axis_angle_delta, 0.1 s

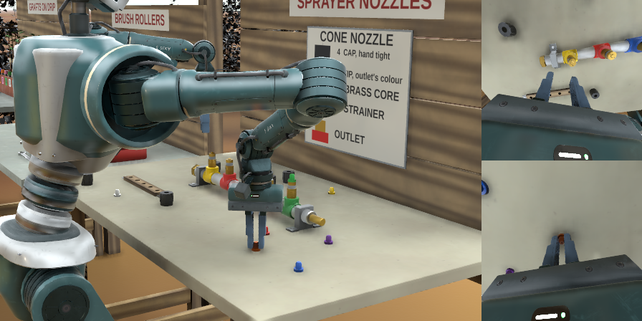R 332 -169 18, 1 0 -100, -78 63 0, 11. L 503 358 171, 1 0 -100, -40 -92 0, 33. Base. Camera -441 -1351 499, 52 83 -21, 85 -53 0

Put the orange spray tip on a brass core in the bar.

right position: 0.0 0.0 0.0; gripper: 0.0
left position: 0.0 0.0 0.0
base: 0.0 0.0 0.0
